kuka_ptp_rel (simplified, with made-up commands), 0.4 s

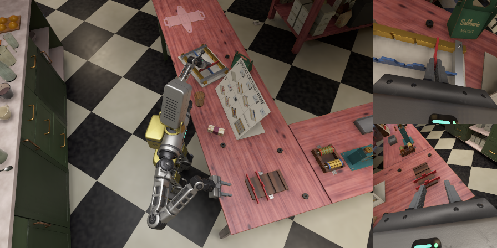R joints 65 84 -38 138 -111 67 45, 434 -266 1216, 83 18 -53, 21 -98 0, 46. L joints -35 38 91 83 -119 68 -25, 107 797 1030, 55 57 -61, 72 -70 0, 5. Torso joints 473. Base. Camera 333 -632 2547, -15 47 -87, 97 25 -3

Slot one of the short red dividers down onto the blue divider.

L: PTP_REL {A1 0.49, A2 -0.56, A3 -0.84, A4 -0.49, A5 -0.04, A6 -1.02, A7 -0.69}
L: GRIP(0.0)
